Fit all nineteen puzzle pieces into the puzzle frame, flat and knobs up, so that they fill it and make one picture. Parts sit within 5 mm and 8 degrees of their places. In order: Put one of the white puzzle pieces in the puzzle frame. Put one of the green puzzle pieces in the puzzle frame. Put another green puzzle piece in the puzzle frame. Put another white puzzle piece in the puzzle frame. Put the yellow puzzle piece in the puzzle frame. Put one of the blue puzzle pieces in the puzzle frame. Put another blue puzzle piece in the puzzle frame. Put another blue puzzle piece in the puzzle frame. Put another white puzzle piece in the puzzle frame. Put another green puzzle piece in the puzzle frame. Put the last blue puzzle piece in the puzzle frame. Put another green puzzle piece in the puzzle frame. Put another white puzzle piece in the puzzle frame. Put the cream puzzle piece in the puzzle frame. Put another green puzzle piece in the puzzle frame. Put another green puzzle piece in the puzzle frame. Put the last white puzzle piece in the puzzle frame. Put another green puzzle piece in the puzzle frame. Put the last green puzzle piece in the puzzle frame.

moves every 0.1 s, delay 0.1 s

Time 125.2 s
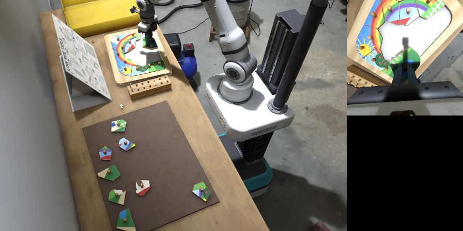C553 R464771586501600500551500586011e521656538

R491500554
R491501554
R491505552
R492510547501501500500
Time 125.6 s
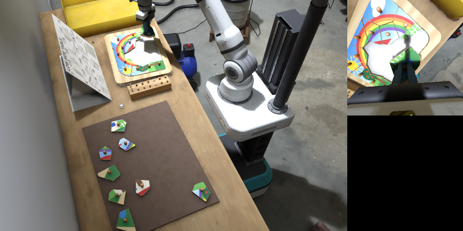C553 R461772610501600500551500586011e516667551

R494517536
R496522525
R497522513500500500500
R499517505
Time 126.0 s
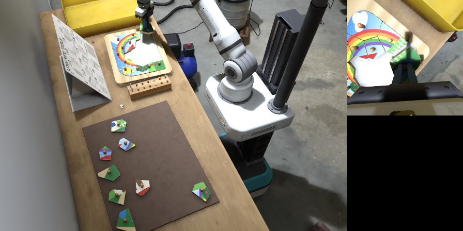C553 R459781621501600500552500585011e512677560

R500509501
hold
hold
hold
R499505498500501500500
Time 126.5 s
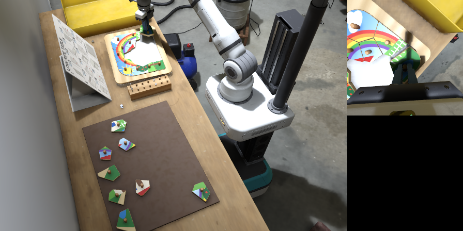C553 R459783622501600500552499585011e512679561

R499511496
R499515497500501500500
R499515499
R500514500
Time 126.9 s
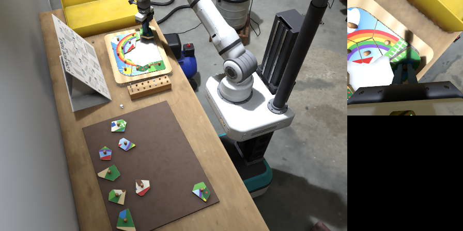C553 R458787621501600500553499585011e511680561

R500511501
R500508502
R500506503500499500500
R500504502
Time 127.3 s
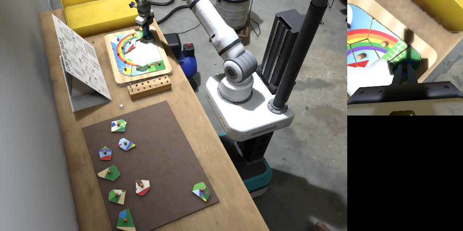C553 R458793621501600500553499585011e509683563

hold
hold
R501501500500500500519
hold
hold
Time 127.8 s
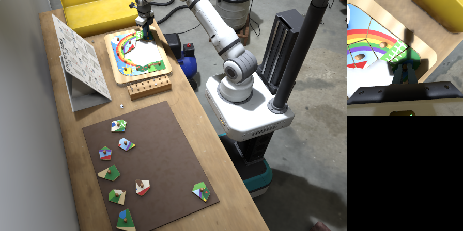C553 R458793622501600500552500585011e509683563

R500500500
hold
hold
R500496500
